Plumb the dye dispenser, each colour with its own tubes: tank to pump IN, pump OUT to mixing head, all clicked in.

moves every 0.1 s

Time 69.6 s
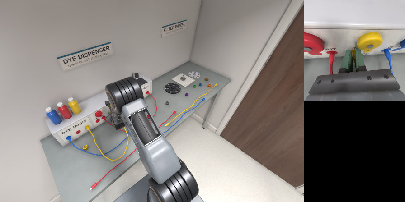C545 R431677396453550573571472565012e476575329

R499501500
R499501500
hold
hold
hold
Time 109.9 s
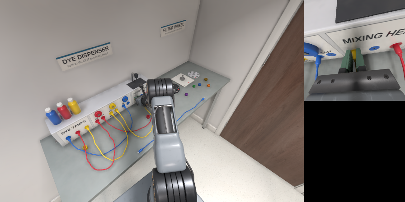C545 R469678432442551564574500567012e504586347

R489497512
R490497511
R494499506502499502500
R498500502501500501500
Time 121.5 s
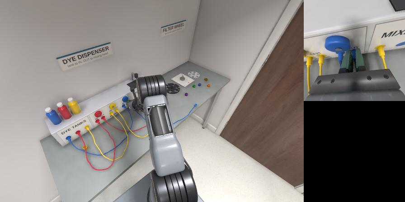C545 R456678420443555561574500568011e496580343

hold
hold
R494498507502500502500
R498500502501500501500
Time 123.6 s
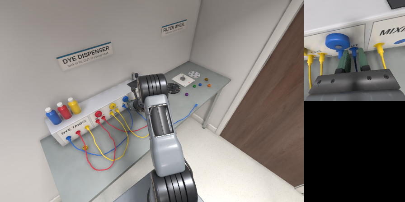C545 R460676417444557561574501567023e498579341

R535485480489505498500
R542491485483509497500
R547496492481514496500
R550499496483517494500
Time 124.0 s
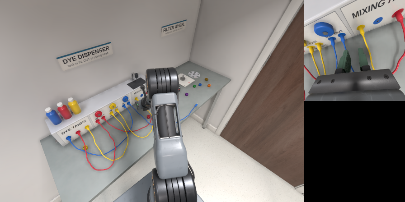C545 R477673412456572554584512553023e505569335

R553501499486519492500
R557502501489521491500
R561501502493525490500
R563501502496527489500
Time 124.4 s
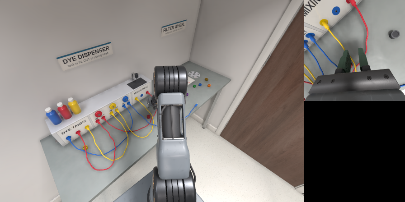C545 R501673412482583553597506523023e510565333

R564500502498527489500
R566500502499528489500
R565500501501528489500
R565499501503527489500
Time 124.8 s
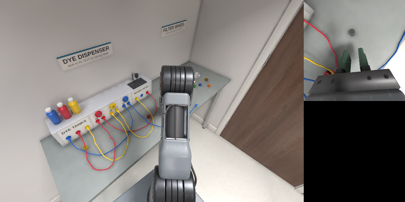C545 R524673412512584553599492490023e515565332

R563498502507525489500
R560498501510524490500
R555500501513521492500
R552501502515518493500
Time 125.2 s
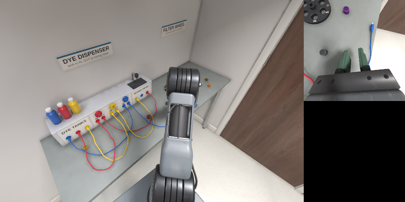C545 R551673413543571555587484453023e521568334

R550505502517516495500
R547508503519513497500
R541512502519510499500
R533513501516507501500
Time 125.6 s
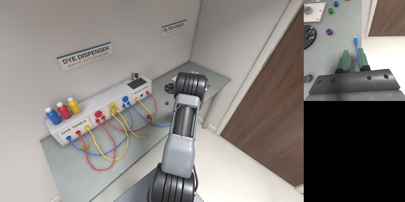C545 R568676414555556562578494437023e529575339

R519509501510504501500
hold
hold
hold
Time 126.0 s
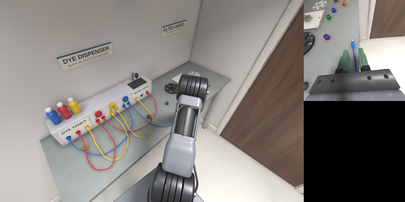C545 R572678414556551565575500434023e532579340

hold
R507505510
R513511520
R517516526
R515517524
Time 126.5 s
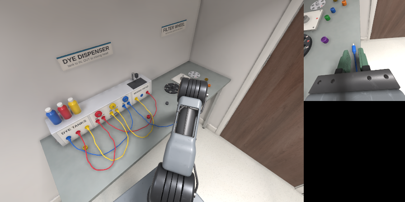C545 R577682421556551565576500434023e534585343

R511516516
R506513509
R502507504
hold
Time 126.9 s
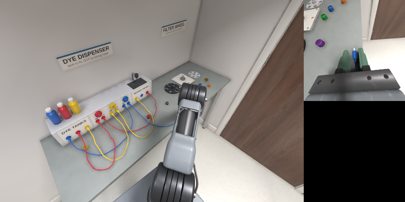C545 R580687425556551565575500434024e536592346

R500502500
R500502500500499500476
hold
hold
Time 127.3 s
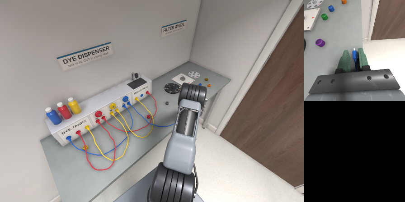C545 R580687426556551565576500435023e536592346

hold
hold
hold
hold
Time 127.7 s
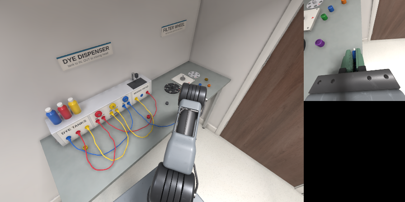C545 R580687426556551565576500435012e536592346

hold
R493489501496499500500
R485476501492496500500
R474468501488492501500
R466472500485488502500
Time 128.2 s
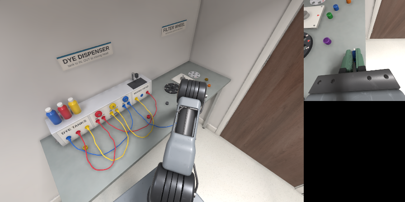C545 R575679426552558563579494440011e533584343

R456480502484484504500
R449488502485480505500
R444495503488477506500
R443499503491475507500
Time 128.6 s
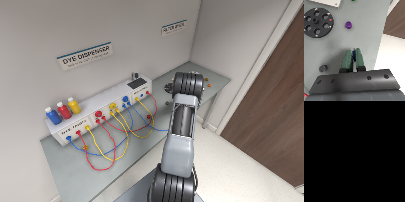C545 R558674426535572560591489461011e526575339

R443501503493474507500
R443502502494473507500
R442502502495473508500
R443501502497473508500
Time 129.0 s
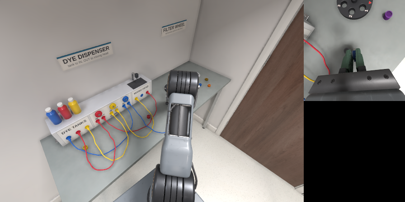C545 R531674427501580560600498502011e522573338

R444500502501473508500
R445500502504473508500
R446499504508475508500
R447500505511476508500
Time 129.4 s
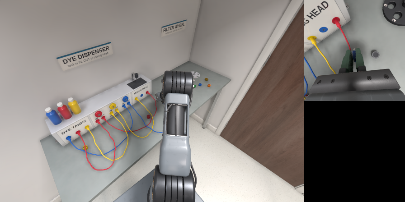C545 R508673429470576558592507539011e518575340

R449503508515478508500
R452506511517480508500
R462509515517485506500
R472512516515490504500
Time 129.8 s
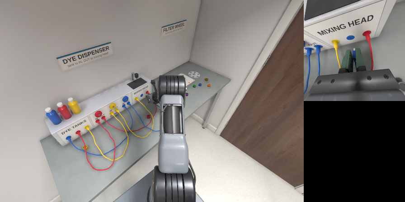C545 R488675433446558561577504564012e514583345

R484509512510495502500
R493504506
R498501502
hold
